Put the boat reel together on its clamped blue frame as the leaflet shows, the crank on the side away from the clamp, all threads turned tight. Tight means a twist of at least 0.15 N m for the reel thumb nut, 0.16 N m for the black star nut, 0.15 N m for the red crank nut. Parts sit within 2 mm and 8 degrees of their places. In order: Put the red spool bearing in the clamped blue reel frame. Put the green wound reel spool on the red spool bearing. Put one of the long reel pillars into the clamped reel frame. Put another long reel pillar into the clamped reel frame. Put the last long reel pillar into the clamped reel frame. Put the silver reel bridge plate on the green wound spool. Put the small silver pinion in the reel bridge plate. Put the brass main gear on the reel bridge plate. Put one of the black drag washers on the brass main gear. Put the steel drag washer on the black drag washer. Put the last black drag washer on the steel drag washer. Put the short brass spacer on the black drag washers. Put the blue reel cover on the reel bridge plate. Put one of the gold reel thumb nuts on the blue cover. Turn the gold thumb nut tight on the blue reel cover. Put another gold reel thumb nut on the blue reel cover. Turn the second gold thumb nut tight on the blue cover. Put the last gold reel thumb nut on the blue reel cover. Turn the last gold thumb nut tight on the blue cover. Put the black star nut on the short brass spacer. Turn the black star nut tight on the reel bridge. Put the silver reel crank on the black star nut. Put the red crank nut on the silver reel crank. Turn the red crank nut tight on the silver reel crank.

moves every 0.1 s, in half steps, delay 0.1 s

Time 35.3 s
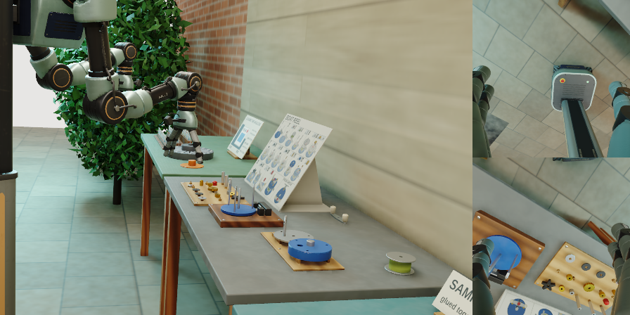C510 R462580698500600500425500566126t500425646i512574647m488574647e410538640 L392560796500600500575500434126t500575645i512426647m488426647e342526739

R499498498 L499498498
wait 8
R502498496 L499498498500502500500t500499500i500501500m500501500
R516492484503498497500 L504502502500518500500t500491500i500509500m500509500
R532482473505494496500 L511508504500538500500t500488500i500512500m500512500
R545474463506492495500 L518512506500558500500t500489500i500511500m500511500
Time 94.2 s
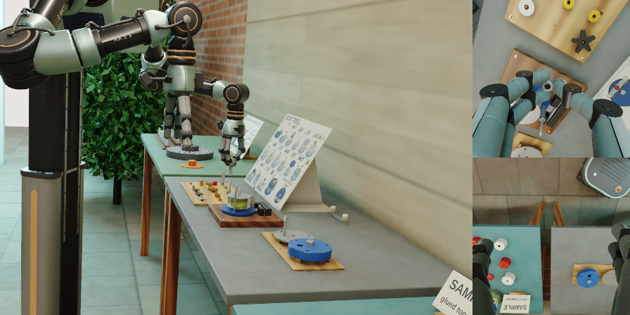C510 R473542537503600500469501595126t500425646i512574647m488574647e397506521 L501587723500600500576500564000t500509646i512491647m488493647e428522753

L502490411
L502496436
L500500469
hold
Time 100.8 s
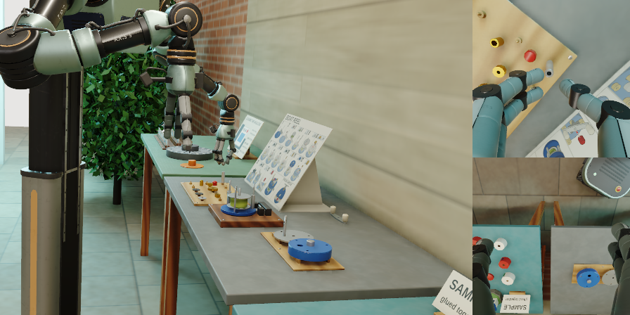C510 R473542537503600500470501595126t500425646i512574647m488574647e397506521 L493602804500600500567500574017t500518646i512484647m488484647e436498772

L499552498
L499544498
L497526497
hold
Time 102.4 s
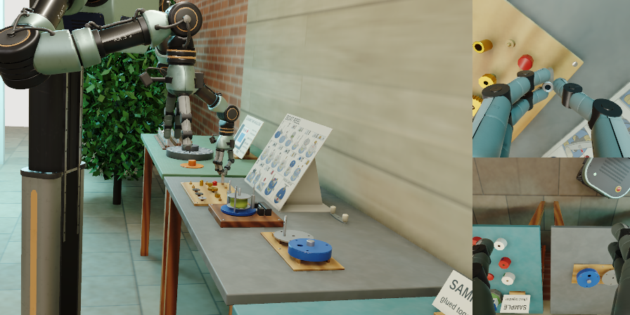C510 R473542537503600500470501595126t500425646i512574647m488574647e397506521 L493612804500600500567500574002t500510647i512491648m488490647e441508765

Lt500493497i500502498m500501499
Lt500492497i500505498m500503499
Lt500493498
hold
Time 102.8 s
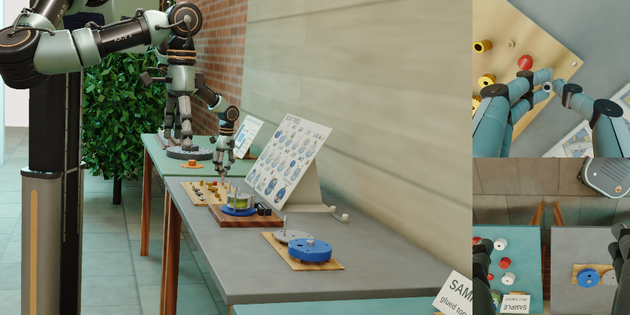C510 R473542537503600500470501595126t500425646i512574647m488574647e397506521 L493612804500600500567500574001t500509645i512491647m488491647e441508765

hold
L498484501
L499468496
L503460466
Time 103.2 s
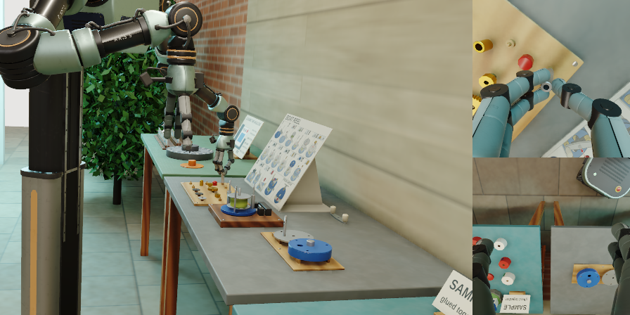C510 R473542537503600500470501595126t500425646i512574647m488574647e397506521 L493611804500600500567500574000t500508646i512491647m488491647e440507765

L506464428
L510468401
L511468387
L513466383
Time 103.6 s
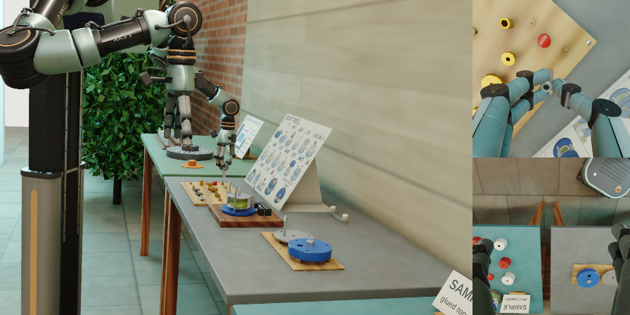C510 R473542537503600499470501595126t500425646i512574647m488574647e397506521 L495604792500600501567500574000t500508646i512491647m488491647e433499772

L511468387
L511470387
L511470387
L511468387
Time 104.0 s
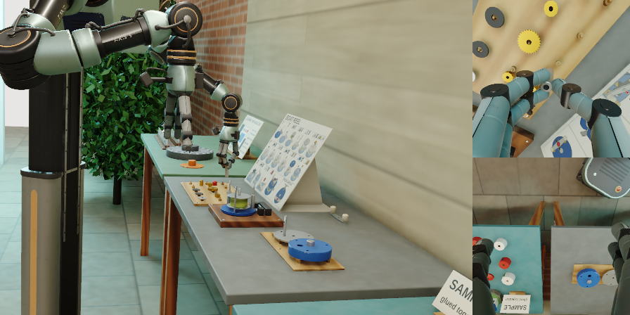C510 R473542537503600500470501595126t500425646i512574647m488574647e397506521 L498598768500600501567499574000t500508646i512491647m488491647e431496773

L512468386
L511470387
L512468386
L512468389
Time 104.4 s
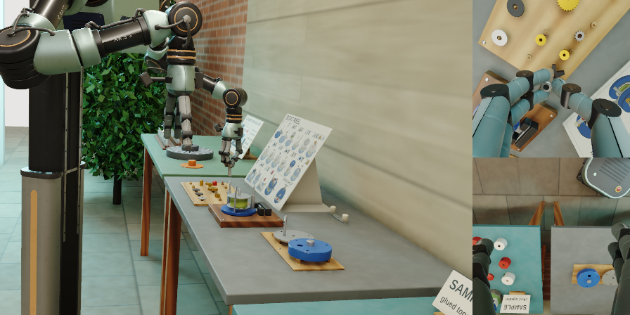C510 R473542537503600500469501595126t500425646i512574647m488574647e397506521 L500592744500600501567500574000t500508646i512491647m488491647e429506768

L512470389
L512472386
L511474385
L511482387
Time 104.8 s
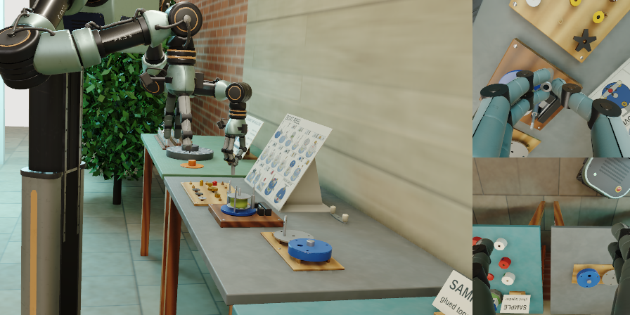C510 R473542537503600499470501595126t500425646i512574647m488574647e397506521 L503586721500600500567500574000t500508646i512491647m488491647e429524750

L511490382
L511496385
L511500390
L508500413
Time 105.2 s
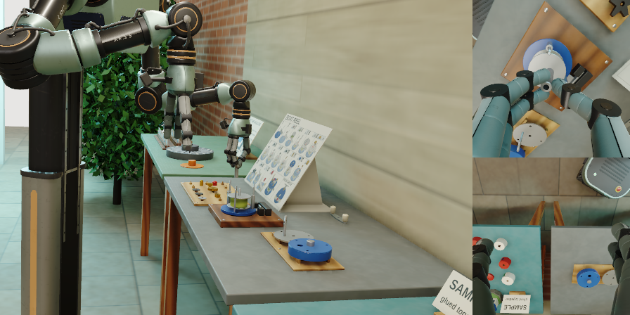C510 R473542537503600500470501595126t500425646i512574647m488574647e397506521 L506584697500600500567500574000t500508646i512491647m488491647e430538719

L504500439
L501498473
hold
L500500503
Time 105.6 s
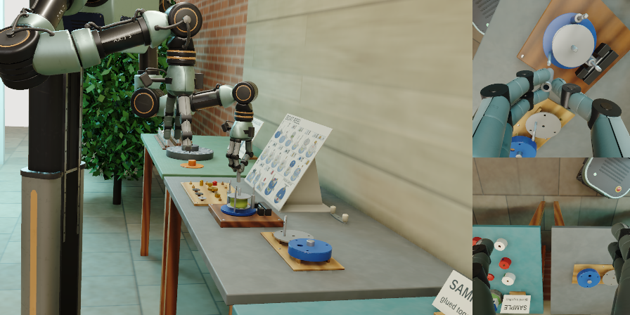C510 R473542537503600500470501595126t500425646i512574647m488574647e397506521 L507584683500600501567500574000t500508646i512491647m488491647e431539700

hold
L498502501498500501500
L495508507494500505500
L492516512489500509500
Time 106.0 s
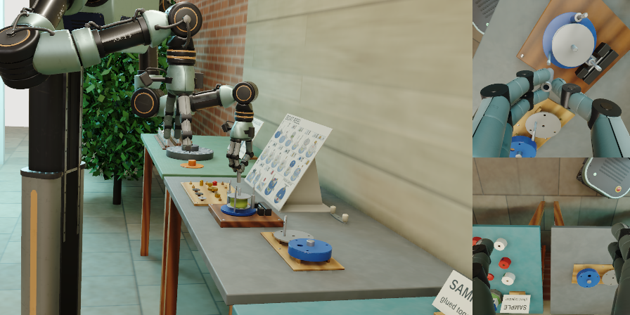C510 R473542537503600500469501595126t500425646i512574647m488574647e397506521 L508584683499600500567500574000t500508646i512491647m488491647e431539700

L493520514
L496524508
L497536503498500501500
L498552501
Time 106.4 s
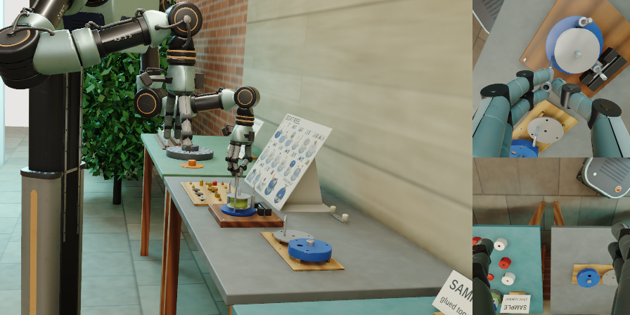C510 R473542537503600500470501595126t500425646i512574647m488574647e397506521 L507588685495600495567506574000t500508646i512491647m488491647e432539705

L498560501
L498560501
L497552503
L497540503
